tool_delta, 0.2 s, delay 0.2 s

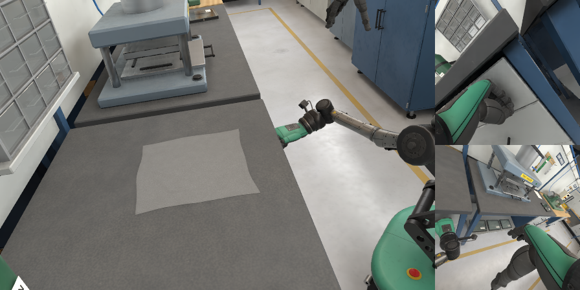R 345 326 1031, 0 100 0, -76 0 65, 96, tips 15 -12 123, 21 106 124, 4 106 125, -13 107 122, -28 104 102. L 88 681 908, -45 88 -12, 86 47 22, 0, tips 15 -41 124, 21 -52 125, 4 -46 123, -13 -51 122, -28 -53 109. Camera 706, -8 56 82, 99 14 0

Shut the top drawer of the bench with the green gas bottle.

R501502501500500500500 L500498502499500500501t501495499i499502499m500494502r500501500
